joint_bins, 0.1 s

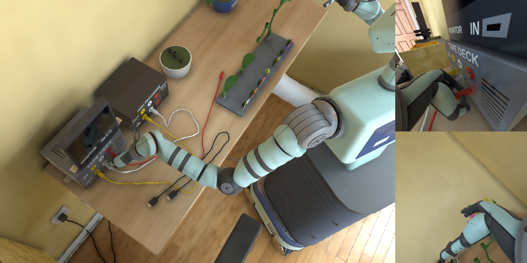R joints 23 40 -7 120 -101 27 -132, 488 -126 326, 7 99 12, 98 -9 19, 81, tips 13 -10 103, 18 89 104, 3 90 105. L joints 2 42 35 77 22 -72 119, 349 766 27, 54 24 -80, 40 -92 0, 2, tips 14 -28 89, 15 -48 92, 5 -37 53. Torso joints 243. Base. Camera -210 701 1182, 41 -20 -89, -44 -90 0

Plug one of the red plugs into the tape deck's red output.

128 128 128 128 128 128 128 255 128 128 128 128 128 128 128 128 128 129 129 128 126 128 129 128 0 128 128 128 128 128 128 128 128 128 128 128 128 128
